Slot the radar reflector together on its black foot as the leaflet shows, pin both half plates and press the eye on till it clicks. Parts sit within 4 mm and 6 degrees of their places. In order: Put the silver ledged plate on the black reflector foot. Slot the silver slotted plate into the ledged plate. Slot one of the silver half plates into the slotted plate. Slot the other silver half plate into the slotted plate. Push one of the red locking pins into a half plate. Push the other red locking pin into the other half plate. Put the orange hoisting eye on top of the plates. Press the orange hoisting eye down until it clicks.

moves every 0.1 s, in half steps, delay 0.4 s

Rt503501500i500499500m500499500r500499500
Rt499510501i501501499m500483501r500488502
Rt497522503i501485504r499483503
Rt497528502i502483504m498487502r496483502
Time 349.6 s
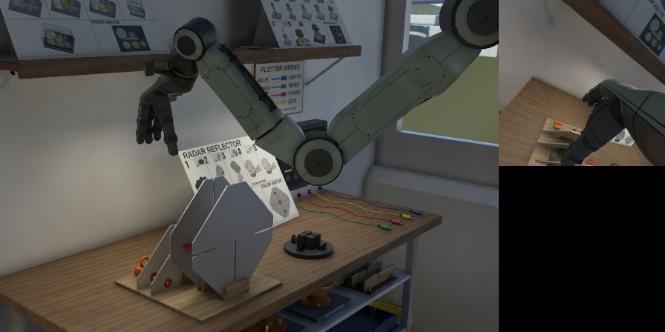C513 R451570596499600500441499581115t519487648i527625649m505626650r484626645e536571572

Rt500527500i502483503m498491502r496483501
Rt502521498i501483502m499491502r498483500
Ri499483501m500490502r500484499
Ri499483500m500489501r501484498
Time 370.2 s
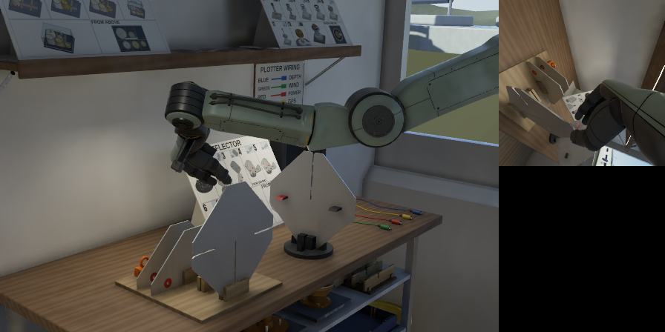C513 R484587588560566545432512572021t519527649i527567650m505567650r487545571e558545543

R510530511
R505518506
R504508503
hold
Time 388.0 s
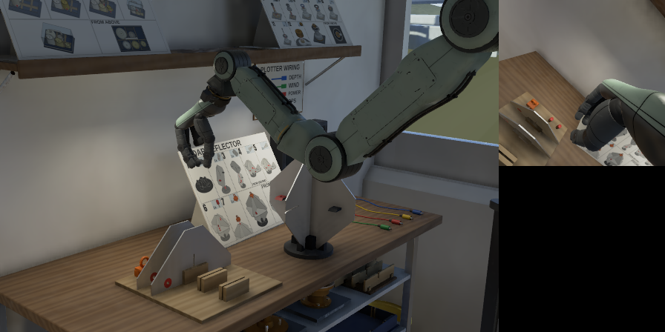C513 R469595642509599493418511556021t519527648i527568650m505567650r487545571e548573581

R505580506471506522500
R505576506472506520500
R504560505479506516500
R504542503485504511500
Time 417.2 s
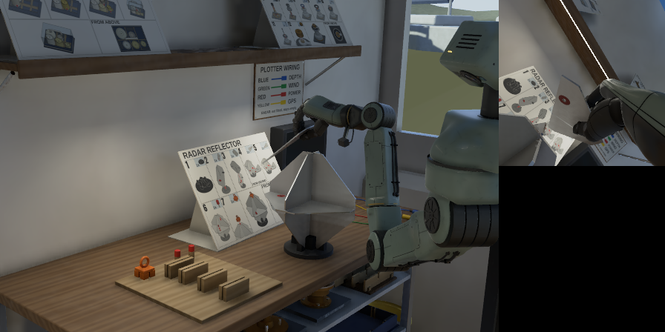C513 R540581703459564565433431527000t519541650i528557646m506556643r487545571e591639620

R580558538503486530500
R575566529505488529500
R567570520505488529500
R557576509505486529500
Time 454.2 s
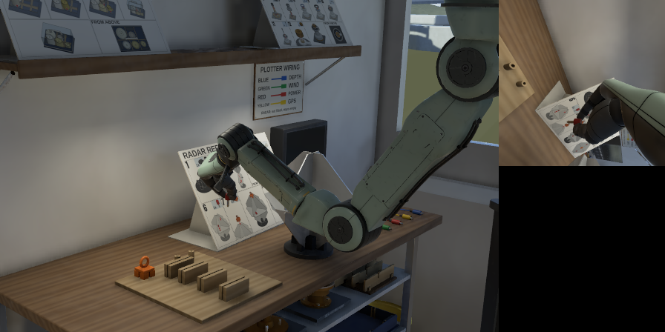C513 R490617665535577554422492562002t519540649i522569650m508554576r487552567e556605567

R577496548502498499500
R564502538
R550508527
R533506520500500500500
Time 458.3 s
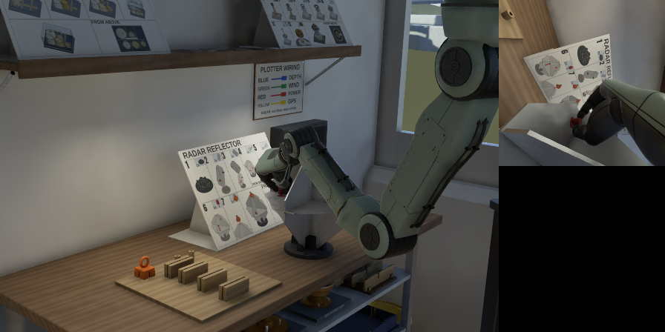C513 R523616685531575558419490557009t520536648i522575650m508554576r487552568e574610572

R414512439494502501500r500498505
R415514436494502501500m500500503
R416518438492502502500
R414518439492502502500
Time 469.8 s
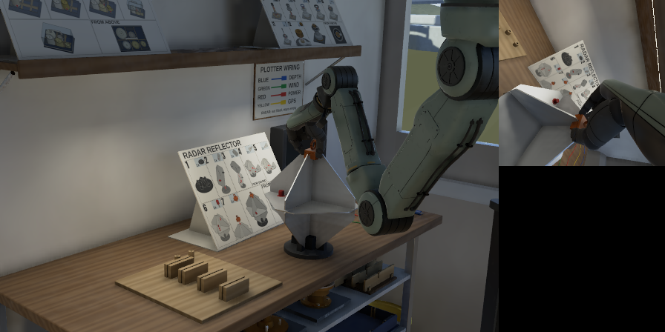C513 R543589675527587542418498557018t521530648i521580650m508554576r487552568e577603586

R503476505498500501500t500497500i499502500
R508476512t500496500i499504500
R512484516i500502500
R508492512t500499500i500502500m500499505r500498504
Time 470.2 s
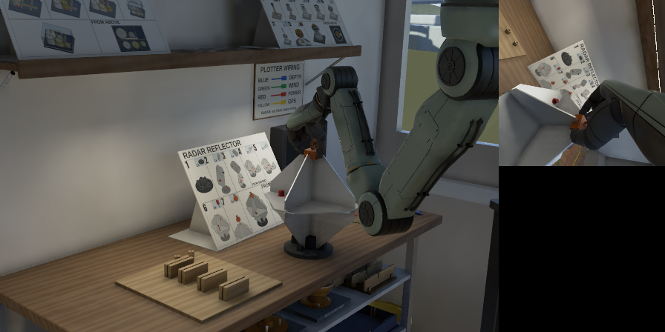C513 R543589675527586543418498557020t521529648i520582650m508554576r487552568e577603586

Rt499500500i500502500m500500507r500499506
Rm500500507r500499506
R499498498m500500507r500499506
Rm500500503r500498505
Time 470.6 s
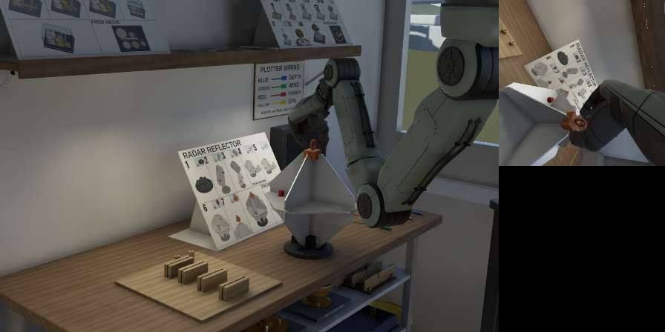C513 R544584678527587542418498558025t521525648i520585650m508554576r487552568e576600590

Rm500500503r500498505
Rt500503500i500496500m500499504
Rt499504500i500495500
Ri500495500
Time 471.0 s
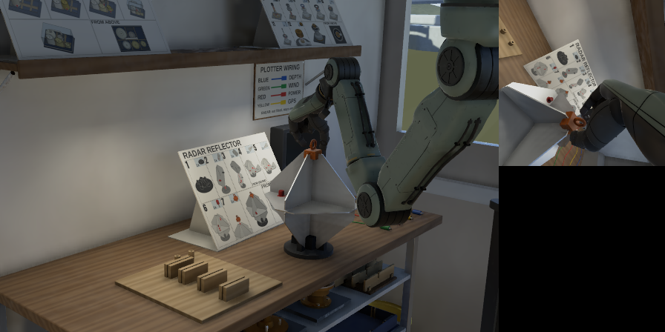C513 R544584678527587542418498557026t520525648i520587650m508553585r487550576e576600591

Rt500503500i501494500
Rt500503500i500494500
Rt500503500i500494500
Rt500503500i500494500
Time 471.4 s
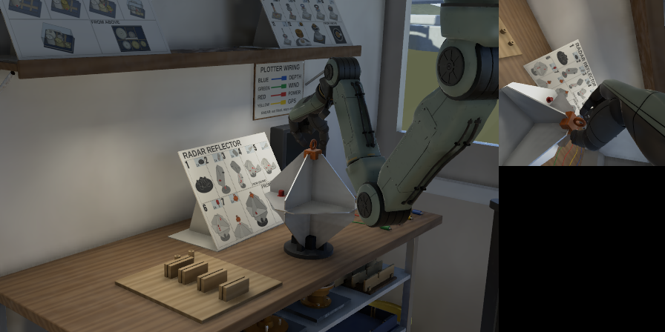C513 R544584678527587542418498557021t519528648i520584650m508552589r487548579e576600591

Rt500503500i501494500
Rt500504500i501494500
Rt500504500i501494500
Rt500504500i501494500
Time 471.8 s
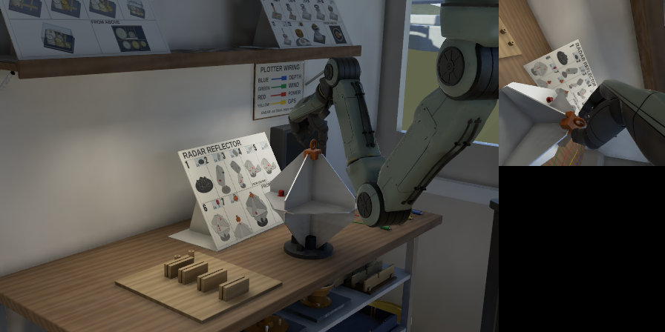C513 R544584678527587542418498557014t519531648i520577650m508552589r487548579e576600591

Rt500504500i500494500
Rt500504500i501494500
Rt500504500i501495499
Rt500504500
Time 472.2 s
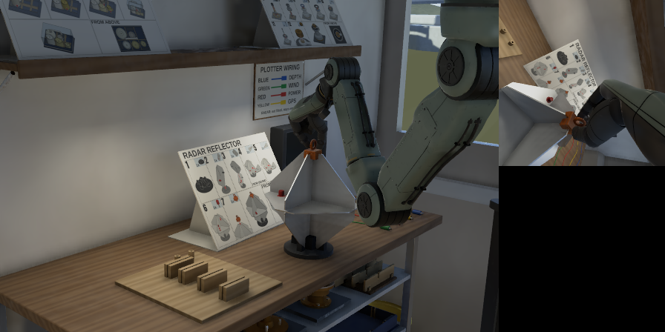C513 R544584678527587542418498557006t519535648i522570651m508552589r487548579e576600591

Rt500504500i500498500
Rt500504500
Rt500504500
R500502500t500504500
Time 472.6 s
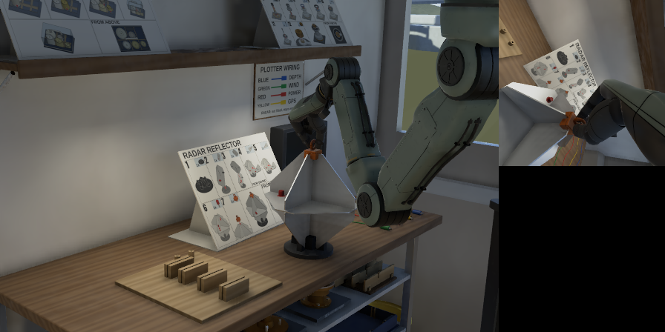C513 R544584678527587542418498557000t520540648i523563650m508552589r487548579e576600591

R500506500t500504500
R500510500t500505500
R500514500t500506498i501493498
R500520500t502519492i504478491m500500497r500501497
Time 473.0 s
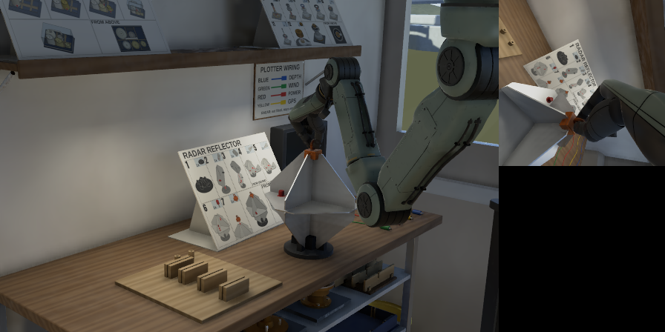C513 R544584678527587542418498557000t520545649i522563651m508552589r487548579e576600591

R501524502t504531485i507464482m500499496r500500496
R501524502t506534482i508461478
Rt505535483m500500496r500500497
Rm500500496r500500497
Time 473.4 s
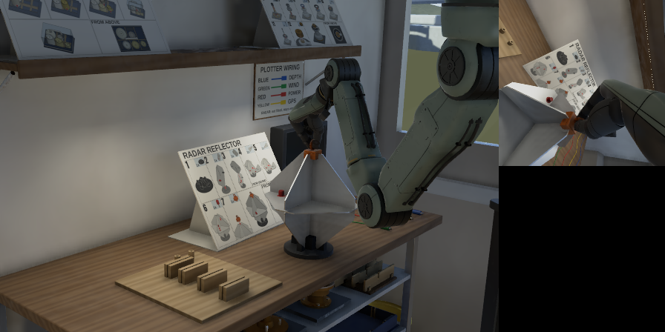C513 R544585678527586543418497558000t519548649i522563651m508552589r487548579e576600590

Ri508464479m500500496r500500497
Rm500500496r500501497
R500518500m500500496r500501497
R502508499
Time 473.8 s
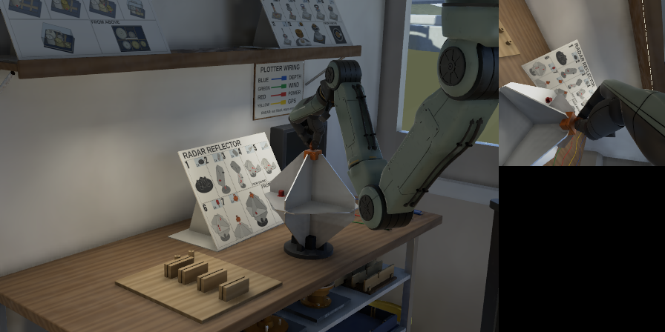C513 R544585678526586544418495557000t520550647i523560650m508552584r487549575e577601589

R500502500m500501497r500501497
R500496500
R502492499
Ri507465480m500502498r500501498
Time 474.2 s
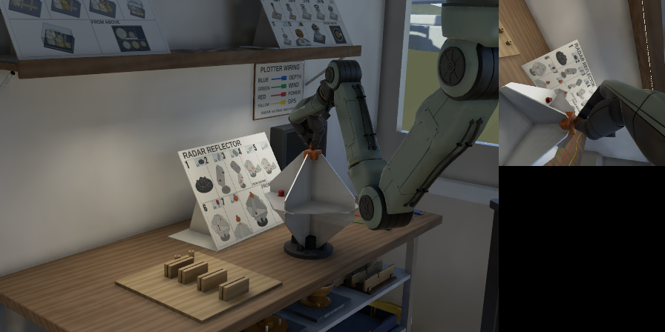C513 R544585678526586544418496557000t520550648i523560650m508552579r487550571e577601589

hold
hold
R499494498t501518493i503481492m500499500r500500501
R499496498501500497500t499500500i499500500m500499501
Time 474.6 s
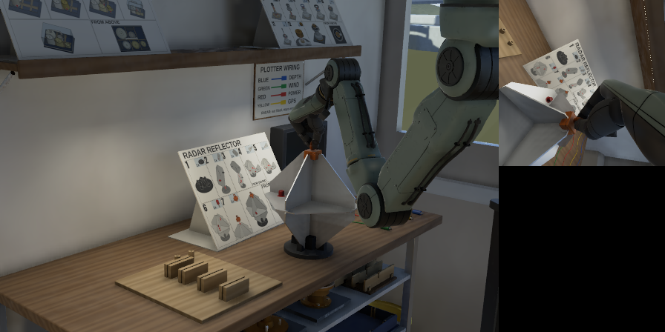C513 R544585679527587542418497558000t520549648i523559649m508553577r487550568e576600590

Rt500499500
R501498497502500499500i499500500
Rt500501499i500500499
R501498497t499501499i500501499
R498486496t499497499i499505499m500500501r500499500
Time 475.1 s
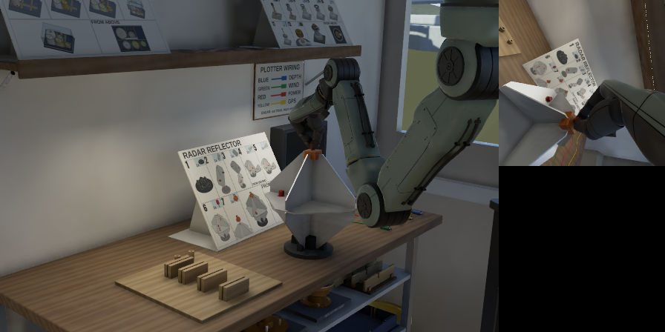C513 R544584679528586543418498558000t521547648i523561650m508553576r487551568e576600590

R497472493t498492500i498515499m500499506r500498505
R495458489498500501500t498487499i497523498m500500507r500497508
R494454487t498484500i497527497m500497506r500498508
R496466491t500487500i498514500m500498505r500500506
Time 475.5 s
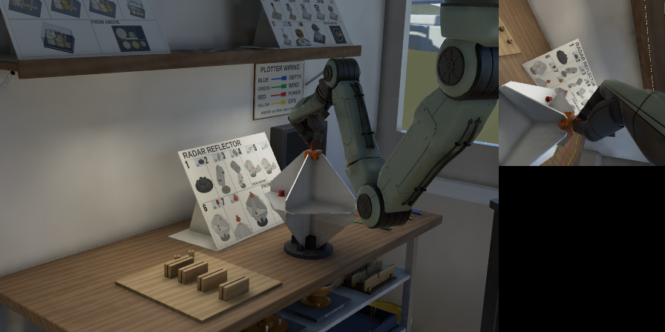C513 R544584678528586543418497558000t521544649i523560650m508554576r487551568e576600590

R496478495498500501500t500490501i499506502m500499505r500500504
R498486496t501491500i500502502m500502505
R498492496t500490500i500506501
Rt500491500i500507500
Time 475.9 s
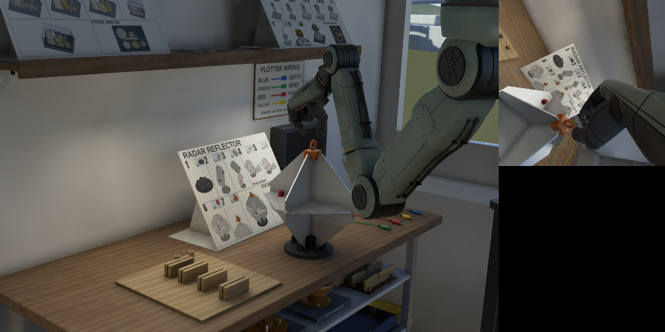C513 R543575676527586543418497558020t519530648i520587648m508552584r487548576e574596594

Rt500495500
R500500500
hold
R502498499
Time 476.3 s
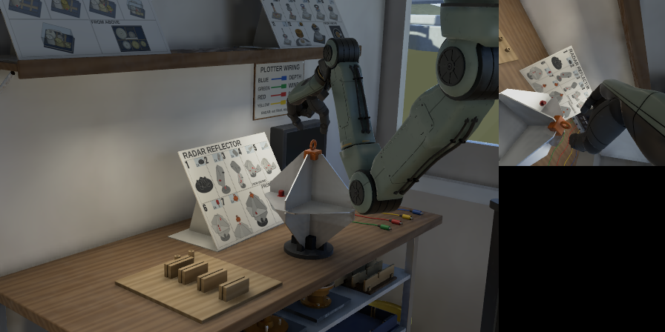C513 R543573676527586542418497558035t519518648i519593650m508553589r487548579e572594596

R502490499e499488503
R500476500e498472501
R500460500e498460501
R499450498e496452506
R500450500e496454506
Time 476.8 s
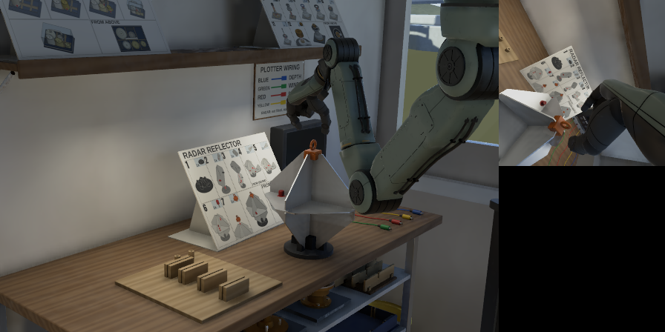C513 R543572675527587542418497558040t519515648i519596650m508553589r487548579e572594596

R500458500e499458503
R500464500e500460500
R500464500e500462500
R500466500e501464497
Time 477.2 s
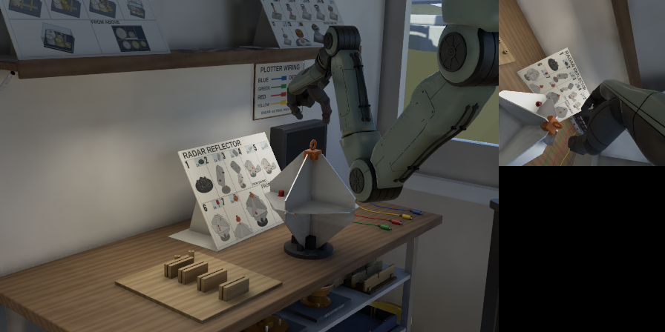C513 R543564675527587542418498558040t519515648i519596650m508553589r487548579e572586597

R502478499e503472492
hold
hold
hold
